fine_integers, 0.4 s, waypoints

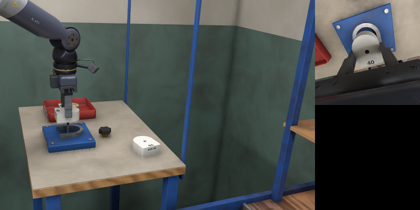R 462 102 900, 0 -1 -100, -17 -98 1, 55. Camera 106 -911 1296, 53 78 -33, 84 -55 7
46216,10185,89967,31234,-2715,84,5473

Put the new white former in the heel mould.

46257,10203,89383,31235,-2718,86,4481
